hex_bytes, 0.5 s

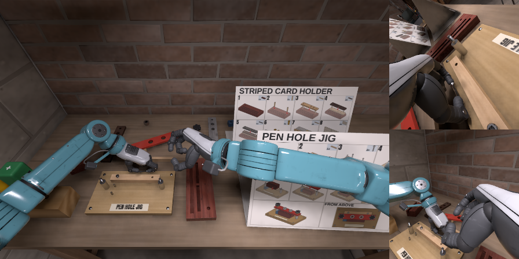R -63 370 272, -73 68 -6, -28 -21 94, 10, tips 17 29 106, 18 65 108, 7 44 75. L -186 565 347, 3 100 0, -100 3 1, 18, tips 17 -24 106, 17 -68 108, 6 -44 67. Base. Head 0 45. Camera 1442, 0 70 71, 100 0 0

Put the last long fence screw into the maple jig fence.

800800800800800800E568008008008008008008008008007FD7EE6C1800800800D97800800800800800800800800800800800800800800
